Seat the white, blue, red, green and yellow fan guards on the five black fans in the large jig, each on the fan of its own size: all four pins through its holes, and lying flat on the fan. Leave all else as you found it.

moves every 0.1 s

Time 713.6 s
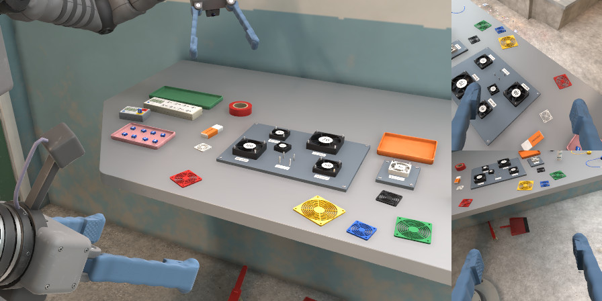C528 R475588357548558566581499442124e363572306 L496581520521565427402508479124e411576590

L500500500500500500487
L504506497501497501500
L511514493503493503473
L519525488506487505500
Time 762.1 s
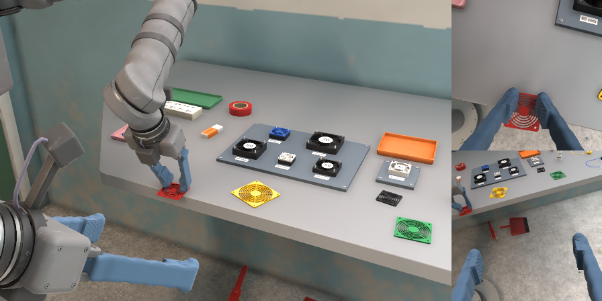C528 R475588357548558566581499442124e363572306 L472632463517589542592500462024e472535510

L500496500500500500535
L500495500
hold
hold
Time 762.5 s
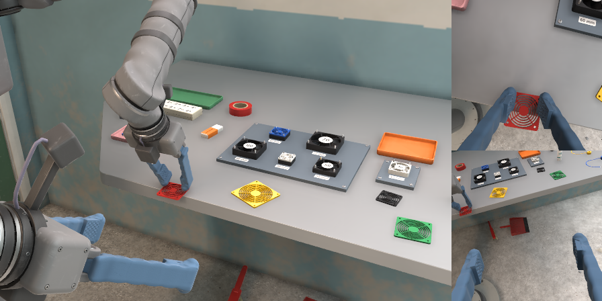C528 R475588357548558566581499442124e363572306 L471630463517589542592500462042e472534510

hold
hold
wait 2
L496503489500504500500
L492505480500507500500
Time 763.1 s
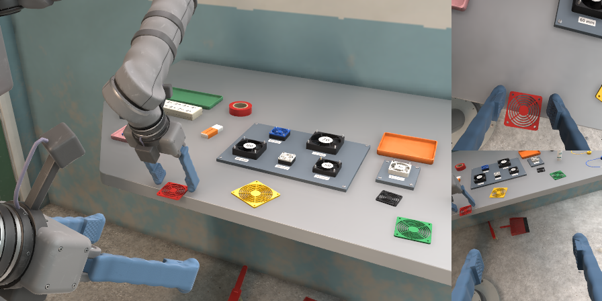C528 R475588357548558566581499442124e363572306 L471630463518589541592500461059e472534509

L491507481
L495507489
L499505497499501500500
L500503499
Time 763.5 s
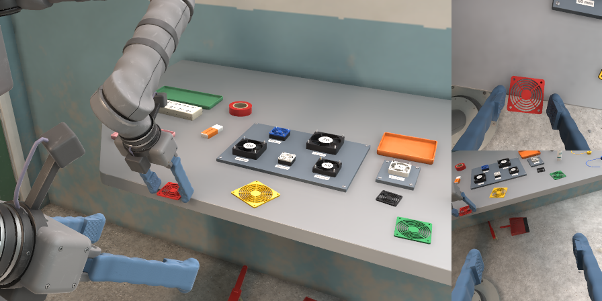C528 R475588357548558566581499442124e363572306 L469633458520589540590500456059e472536504

hold
hold
hold
L500500500500500500481
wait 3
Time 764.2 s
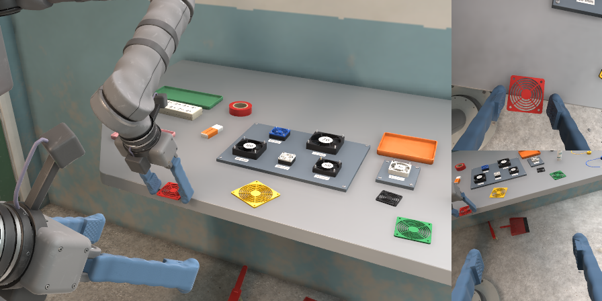C528 R475588357548558566581499442124e363572306 L469633458520590540590500456059e472536504

hold
hold
hold
hold
L503491501500506500500
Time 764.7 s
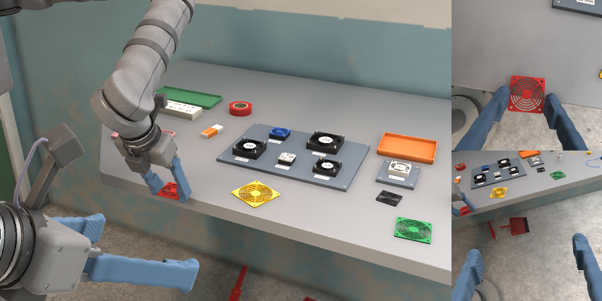C528 R475588357548558566581499442124e363572306 L469633458520590540590500456049e472536504

L508483502500512500500
L518479505500518500500
L527481507500521500500
L534484509500522500500
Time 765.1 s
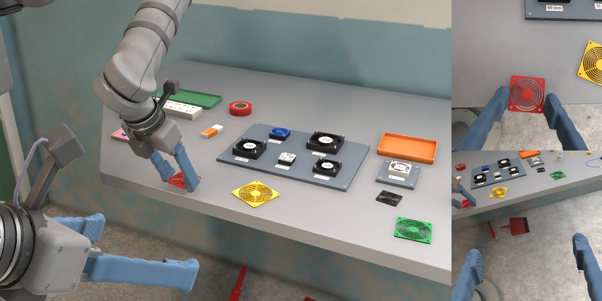C528 R475588357548558566581499442124e363572306 L476626459528590535579500438049e472530508

L536485510500523500500
L537488510500523500500
L538490510500523500500
L539493510500523499500
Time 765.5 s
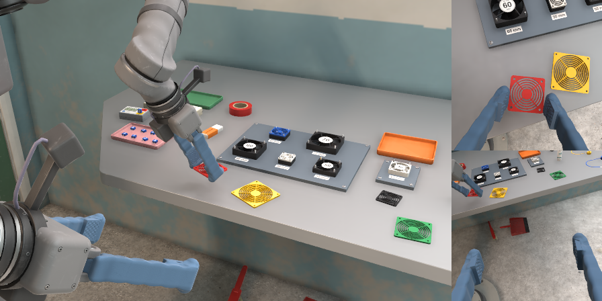C528 R475588357548558566581499442124e363572306 L488622463536590526559500419049e470524518

L539495510500523499500
L538497510500523499500
L538499510500523499500
L538499510500523500500
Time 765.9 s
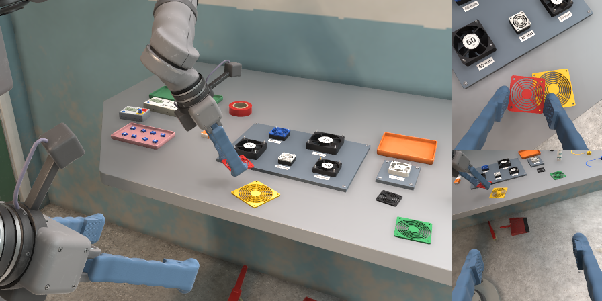C528 R475588357548558566581499442124e363572306 L501622466542590516535500406049e469523528

L539500511500523500500e493500529
L539499510499523500500e493501528
L539499510499523499500
L538499510499523499500
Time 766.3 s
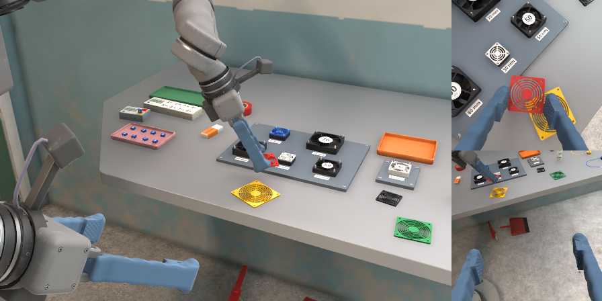C528 R475588357548558566581499442124e363572306 L515621470544590504508500400049e466523537

L538499510500523499500
L538500510500523500500
L538500510500523500500
L538499510499523499500
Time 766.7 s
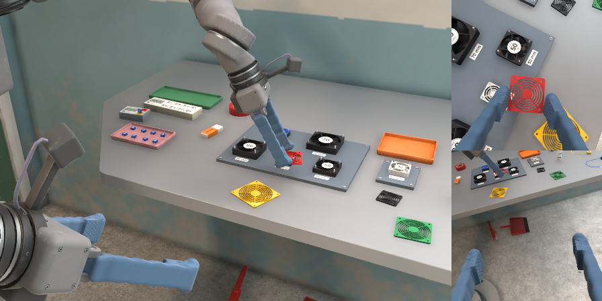C528 R475588357548558566581499442124e363572306 L528621473543590492481500402049e464526544

L538499511499523499500
L538500511499523499500
L537501510499522499500
L534505509500517499500
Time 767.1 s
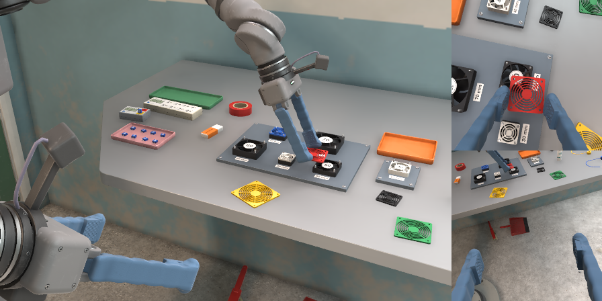C528 R475588357548558566581499442124e363572306 L541622477540590480456499410049e464530547

L530508508500510499500
L520509506
L511506503
hold
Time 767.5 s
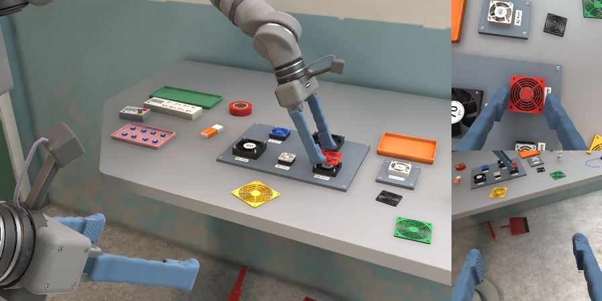C528 R475588357548558566581499442124e363572306 L547624479539589478451500413049e465534546

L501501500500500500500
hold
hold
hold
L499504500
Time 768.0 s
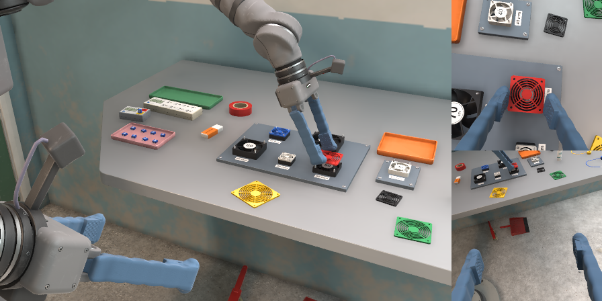C528 R475588357548558566581499442124e363572306 L547624479539589478451500413049e465534545

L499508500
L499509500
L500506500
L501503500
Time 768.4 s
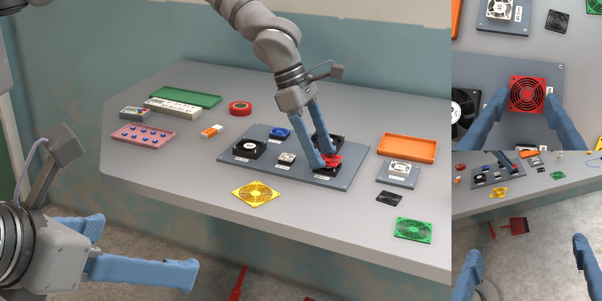C528 R475588357548558566581499442124e363572306 L547627479539589478451500413049e465536545

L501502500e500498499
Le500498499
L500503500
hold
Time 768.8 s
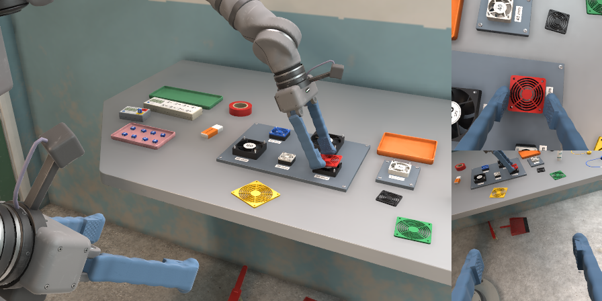C528 R475588357548558566581499442124e363572306 L547627479539589478451500413049e465535545

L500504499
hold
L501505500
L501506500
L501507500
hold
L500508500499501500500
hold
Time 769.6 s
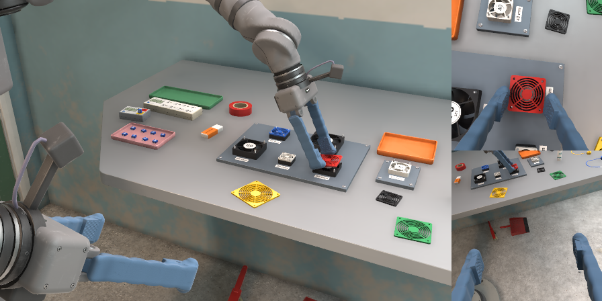C528 R475588357548558566581499442124e363572306 L547627479539589478451500413049e465535545

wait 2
L501503501500500500500
L501498501
L501498501502500504500
L501498501503500507500
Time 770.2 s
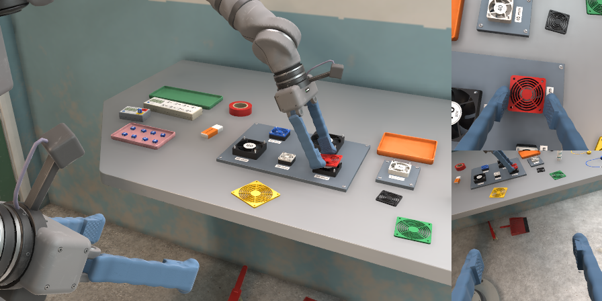C528 R475588357548558566581499442124e363572306 L547627479539590478451500413049e465535545

L500500499504500509500
L500501499504500509500
L499501499503500506500
L500501499
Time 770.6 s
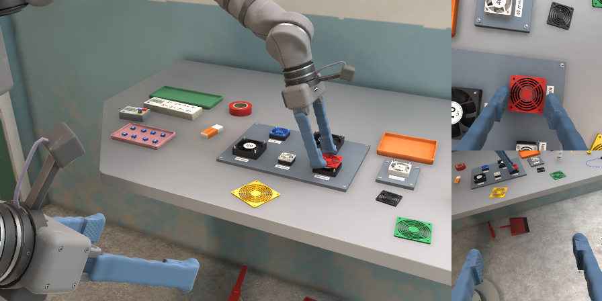C528 R475588357548558566581499442124e363572306 L547627479529594482451499413049e467535539

hold
L500502500
L500502500
L500502501
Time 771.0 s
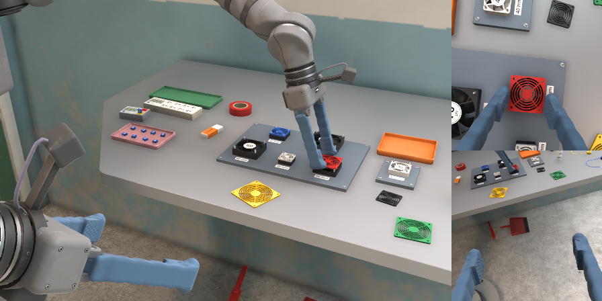C528 R475588357548558566581499442124e363572306 L547627479529594483451499413049e468535538

L500502501
L499503500
hold
L500503499
L500504499
L501505500
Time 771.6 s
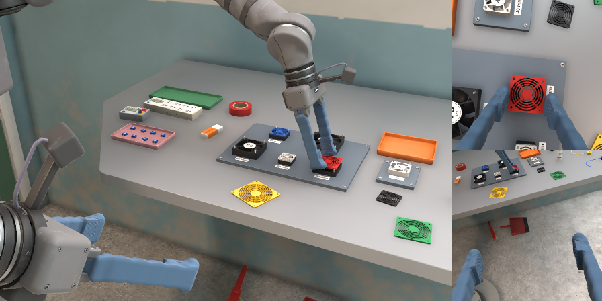C528 R475588357548558566581499442124e363572306 L547627479529594483451499413049e468535538

L500506500
hold
L500507500
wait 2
L500503501
L500499501500500500500
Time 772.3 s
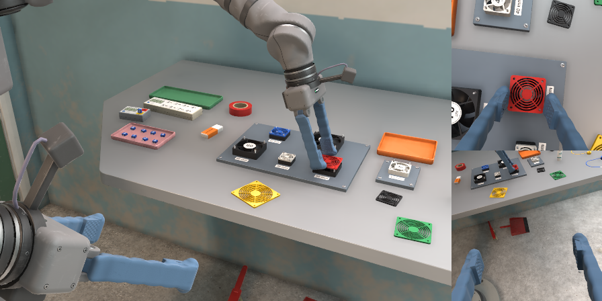C528 R475588357548558566581499442124e363572306 L547627478529594483451500413049e468535538

L500498501
L500499500500500501500
hold
L500502499
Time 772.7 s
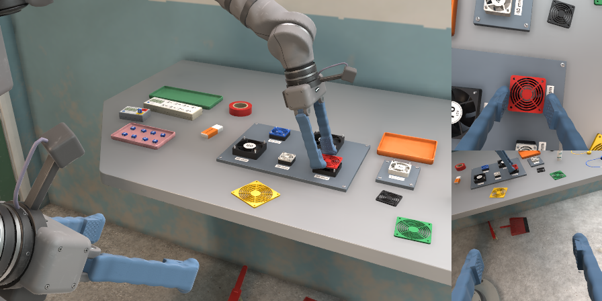C528 R475588357548558566581499442124e363572306 L547627479528594483451499413049e468535538

L500502500
L500502501
hold
L499502500
L499503500
L500503499
L500504499499500500500
hold
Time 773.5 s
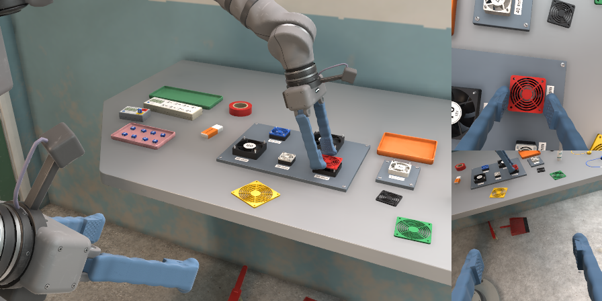C528 R475588357548558566581499442124e363572306 L547627478528594483451499413049e468535538

L500505500
L500506500
L500507500
hold
L500508500
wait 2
L500503500500500500500
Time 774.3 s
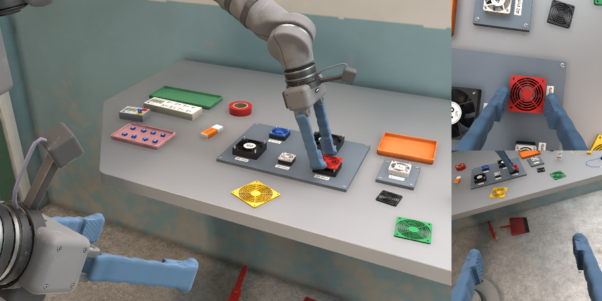C528 R475588357548558566581499442124e363572306 L547627478529594483451499413049e468535538

L500499500
L500498500
L499499499499500501500
hold
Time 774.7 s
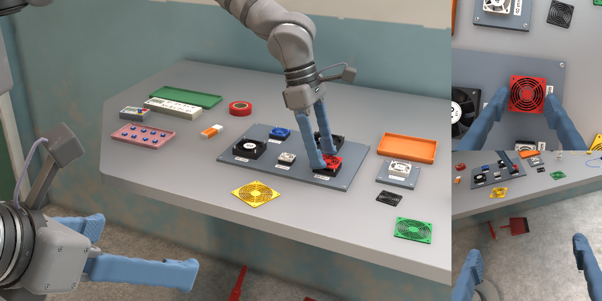C528 R475588357548558566581499442124e363572306 L547627478528594483451499413049e468535538

L500502500
hold
hold
L500502500
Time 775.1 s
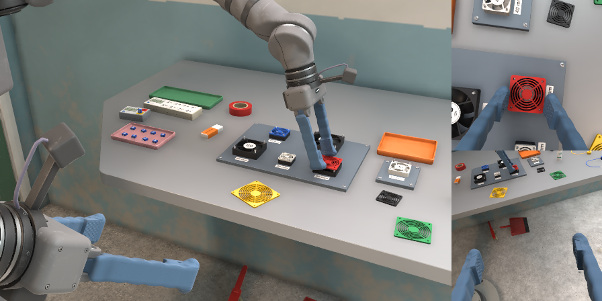C528 R475588357548558566581499442124e363572306 L547627478528594482451499413049e468535538

L499502500
hold
hold
L500501500
L500502500
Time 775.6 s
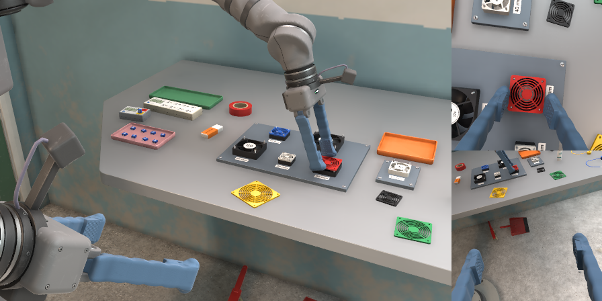C528 R475588357548558566581499442124e363572306 L547628478528594482451499413049e468536538

L500503500
L500503500
hold
L500502500
hold
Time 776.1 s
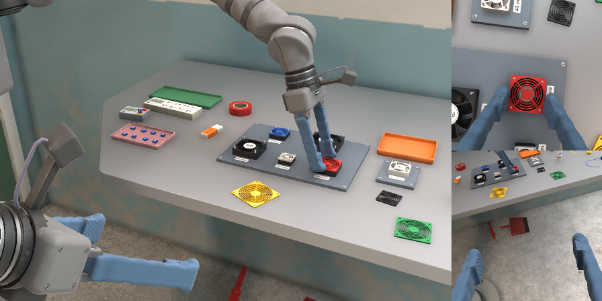C528 R475588357548558566581499442124e363572306 L547629478528594483451499413049e468536538

hold
L500502500500500500510
hold
hold
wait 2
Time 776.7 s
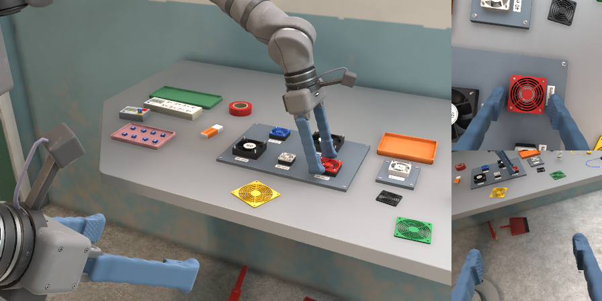C528 R475588357548558566581499442124e363572306 L547629478528594483451499413059e468536538

hold
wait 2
L500488500499500498500
L503476497497499495497
L512471482495498491500
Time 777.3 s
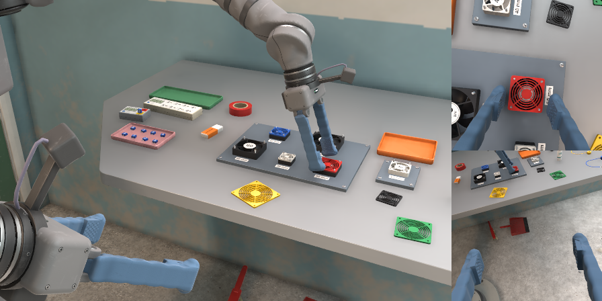C528 R475588357548558566581499442124e363572306 L547626478530594482451499413059e467535539

L522476464494497488495
L530487449494496486500e509500468
L535494442494496485496
L536498440493496485500
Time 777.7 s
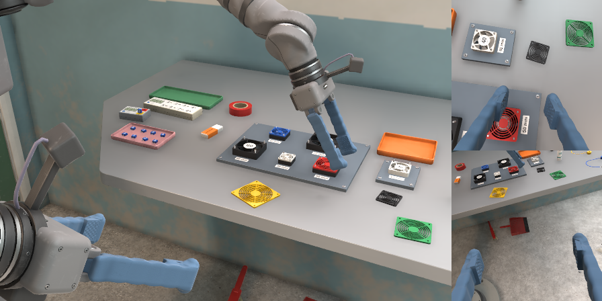C528 R475588357548558566581499442124e363572306 L556620464544587477454500411051e469534532

L537500439493496485497
L537500438493496484500
L537501439493496484500
L535503442493496485500
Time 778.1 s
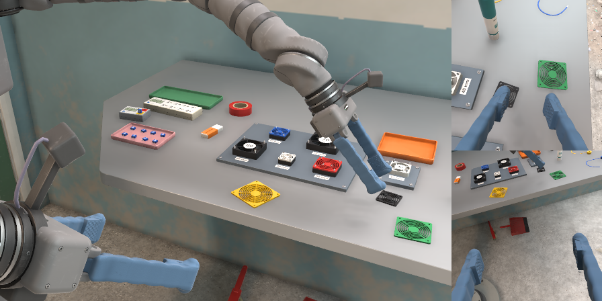C528 R475588357548558566581499442124e363572306 L569620443559576473459500409048e472541514

L532506448494496487500
L524511461
L515514474498499495497
L508512488
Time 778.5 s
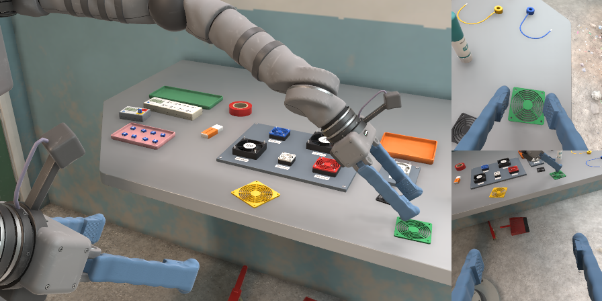C528 R475588357548558566581499442124e363572306 L577623429568568472461500408048e471552496

hold
hold
hold
hold
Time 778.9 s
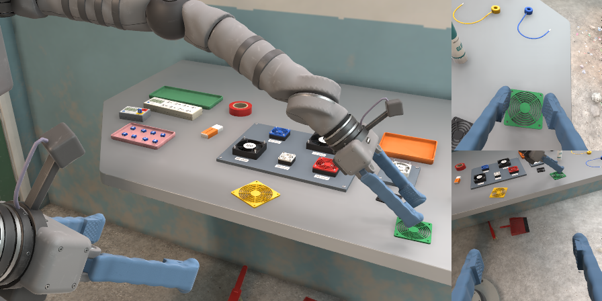C528 R475588357548558566581499442124e363572306 L578624427568567471461500408045e470554494

hold
hold
L506506495498499496475
L512511492497498493500
L512516491497498493500
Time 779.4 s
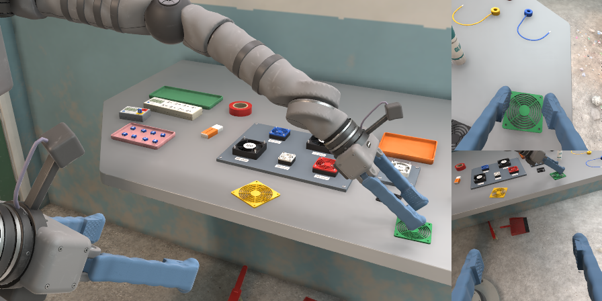C528 R475588357548558566581499442124e363572306 L580626426571564471462500407045e469557491

L509516494498499495500
L505516497
L501515499499499498500
L494511502499495501500
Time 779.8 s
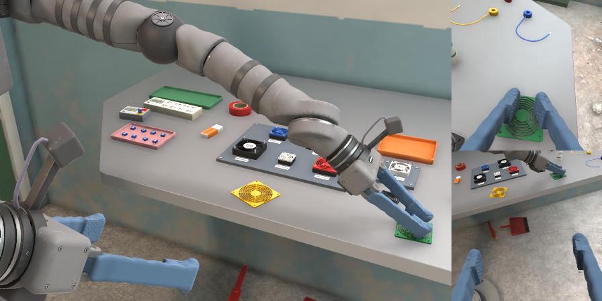C528 R475588357548558566581499442124e363572306 L582630425574560470463500407020e466564485

L484511507500490504500
L474511512499484508500
L466511516499480510500e509470515
L462511518499477512500e507470510
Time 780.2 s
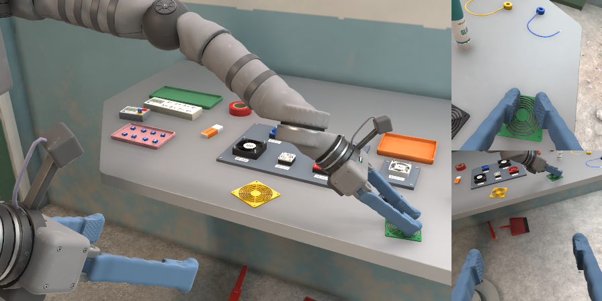C528 R475588357548558566581499442124e363572306 L577630427575563480477497403020e469556490

L461511519499477513500e504474504
L460511519499476513500
L460511519499476513500
L459512519499476513500
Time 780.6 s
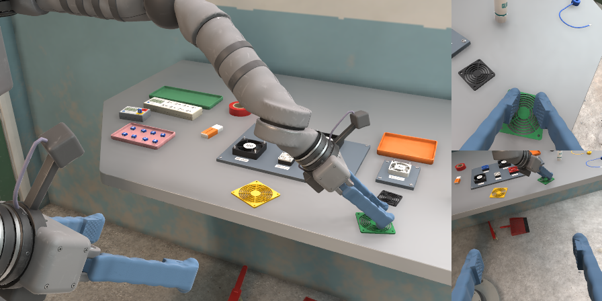C528 R475588357548558566581499442124e363572306 L565630433571571498504494400020e470547491

L459511518498476513500
L459511518498476513500
L459511518498476513500
L459511517498476512500
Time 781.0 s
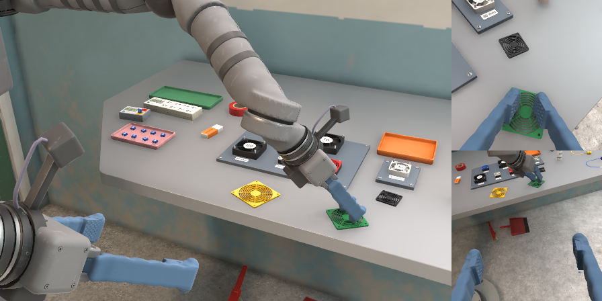C528 R475588357548558566581499442124e363572306 L553631439559579514531494405020e470542490

L459510517499476512500
L461510517499477511500
L463510516499479510500
L469509513499482508500
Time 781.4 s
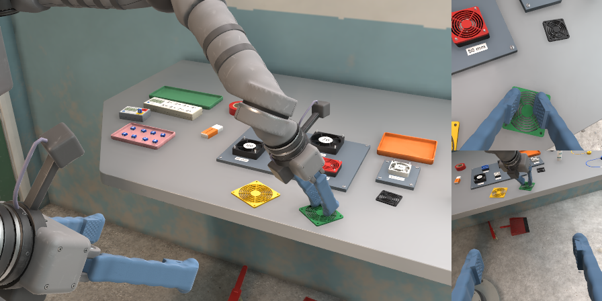C528 R475588357548558566581499442124e363572306 L541631443545586526555497416020e470540489

L476508510499486507500
L485500507
L493492504499496504526
L500484500500502502500
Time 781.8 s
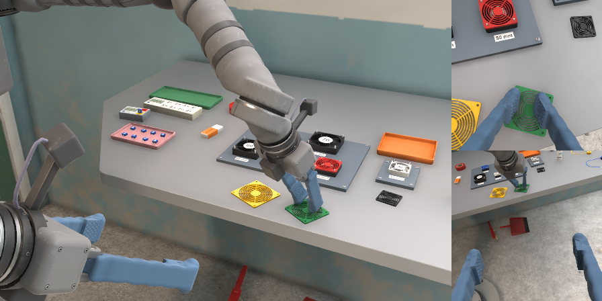C528 R475588357548558566581499442124e363572306 L535631446537588530564500423020e470538490

L505479496500506501500
L504484496
hold
L501497499500501500500
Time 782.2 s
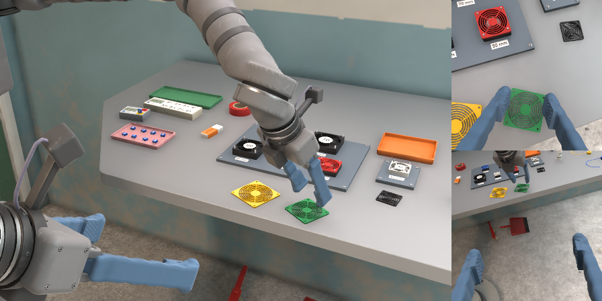C528 R475588357548558566581499442124e363572306 L536626445538588528560500420046e470535491

hold
L500500500
hold
hold
hold
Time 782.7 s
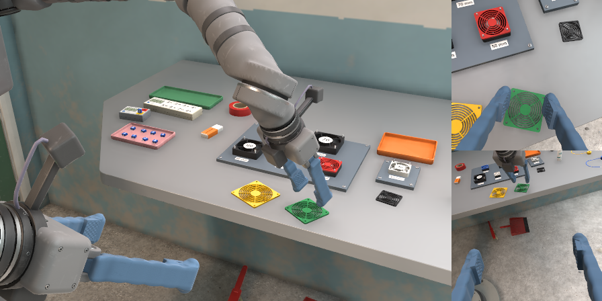C528 R475588357548558566581499442124e363572306 L536625445538588528559500420046e470535491

L503506500500503500489
L506511501500505500500
L506515501500505500500
L505514501500504500500
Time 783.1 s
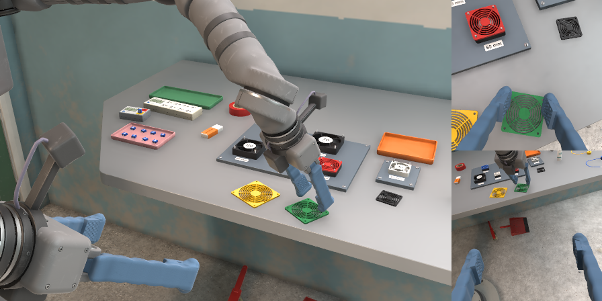C528 R475588357548558566581499442124e363572306 L538629445539588526556500417036e470537491

L502513500
L500512500499500500500
L497509498499496500500
L494506496499491501500
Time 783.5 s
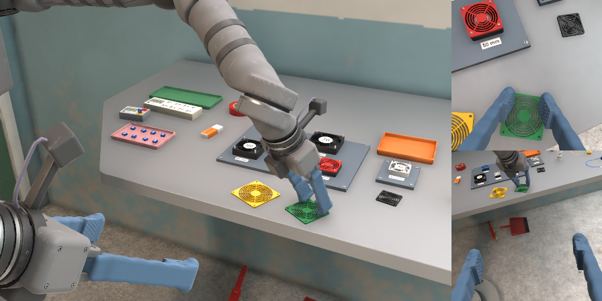C528 R475588357548558566581499442124e363572306 L538631445539588526557500418035e470539491

L489506493499486501500
L485506490499482502500
L483506489499480502500
L483506488498479502500
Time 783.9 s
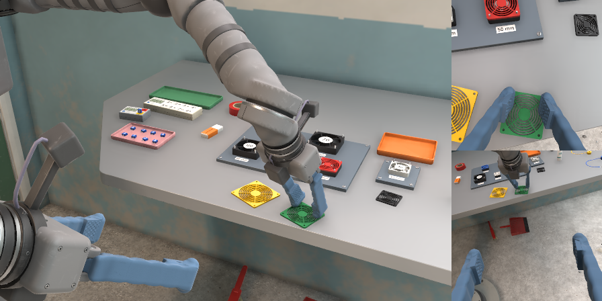C528 R475588357548558566581499442124e363572306 L534631442532589533572500431035e469541484

L483506489497478502500
L482506489498478502500
L483506489498479502500
L484506490498481501500
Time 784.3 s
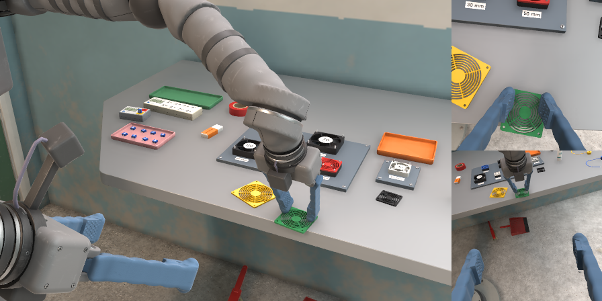C528 R475588357548558566581499442124e363572306 L529631439522590537587500450035e466544477

L486506491499485501500
L489506493499489501500
L492506495500493501500
hold
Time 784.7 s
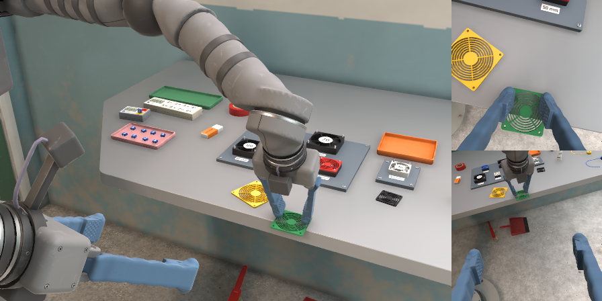C528 R475588357548558566581499442124e363572306 L527631437516591539592500462035e464546472

hold
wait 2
L499500500
L500496500499500501534
L500495500
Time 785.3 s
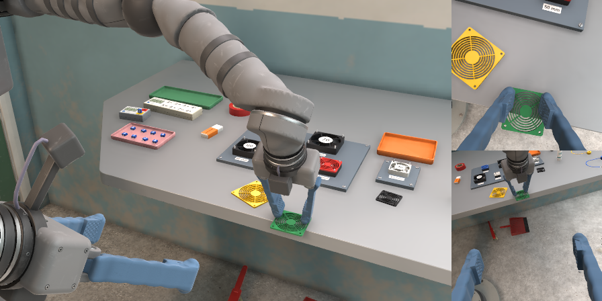C528 R475588357548558566581499442124e363572306 L527631437516591539593500462035e464547471

L501495500500500500500
L500498500
hold
hold
